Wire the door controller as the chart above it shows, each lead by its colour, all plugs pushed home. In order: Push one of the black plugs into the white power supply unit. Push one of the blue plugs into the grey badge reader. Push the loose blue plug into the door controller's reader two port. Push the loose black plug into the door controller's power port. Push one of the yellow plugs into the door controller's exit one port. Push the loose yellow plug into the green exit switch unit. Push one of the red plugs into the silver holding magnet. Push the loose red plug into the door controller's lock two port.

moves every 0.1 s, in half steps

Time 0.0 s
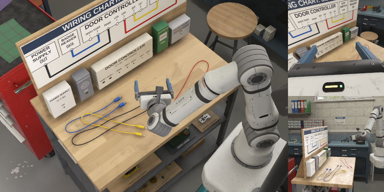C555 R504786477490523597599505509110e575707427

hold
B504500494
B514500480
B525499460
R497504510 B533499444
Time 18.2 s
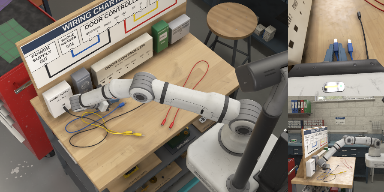C555 R462872519566557549559500419012e496788470

R497472497489486524500
R498462495486480531500
R500456494486480533500
R500448494487480534500
R501442496487480534500
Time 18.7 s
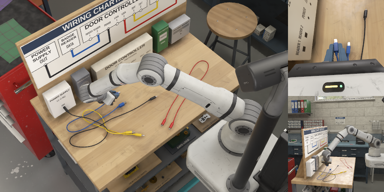C555 R462862518539577551571510430012e504760468

R501438498487480534500
R500436500488480532500
R499436502488480532500
R499438502488480532500
R502440505486480533500
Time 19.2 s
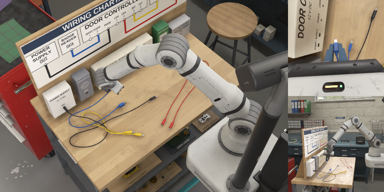C555 R462846518506589546577525442012e521735468

R502444505487478534500
R504450506488478532500
R507458505488480532500
R509468504490480533500
R509478504492480533500
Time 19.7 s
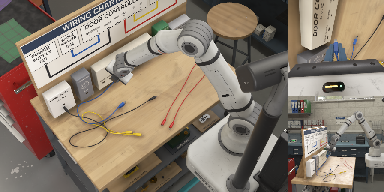C555 R463835519472589535578543453012e539721468

R510490502496480535500
R508502501497482535500
R507516498501482537500
R500524494505484538500
R489530483507486539500
